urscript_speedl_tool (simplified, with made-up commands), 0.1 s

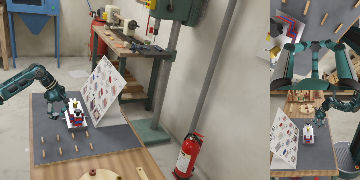R -301 650 936, 1 100 1, -94 1 -34, 29, tips 0 -23 152, 20 12 152, -19 11 151. Base. Camera 757, 6 44 89, 99 -14 0

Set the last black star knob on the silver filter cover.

speedl(in_tool([-0.184, -0.128, -0.138, -0.02, 0.03, -0.46]), a=5)
rq_move(231)
set_thumb([0.000, 0.000, 0.000])
set_index([-0.007, -0.003, -0.012])
set_middle([0.000, 0.000, 0.000])
set_base([0.000, 0.000, 0.00])
